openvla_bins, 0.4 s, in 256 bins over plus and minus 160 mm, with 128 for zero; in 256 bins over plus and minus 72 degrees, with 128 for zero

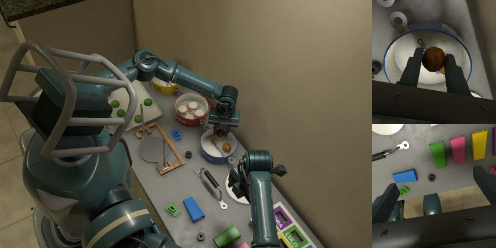R 166 219 1056, -3 60 80, 50 70 -51, 110. L 134 32 1414, -5 60 80, 99 14 -4, 32. Base. Camera 1214, 4 -60 -80

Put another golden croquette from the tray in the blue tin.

128 128 128 128 128 128 255 128 145 150 128 128 128 71 128 128 128
